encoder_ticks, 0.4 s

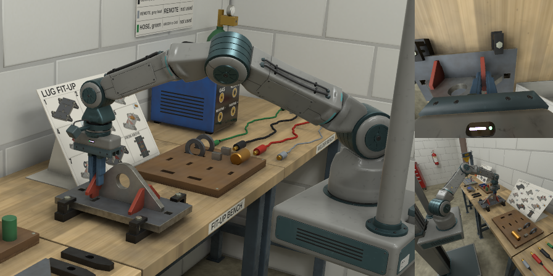R joints -52 61 -41 69 39 64 90, 614 331 911, 0 0 -100, 99 15 0, 9. Torso joints 549. Base. Camera -546 1505 1524, 55 -78 -29, -80 -59 6
1459,2737,1582,2830,2496,2777,3074,9,549,0,0,2048

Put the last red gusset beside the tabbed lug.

1461,2739,1585,2839,2497,2767,3068,0,549,0,0,2048
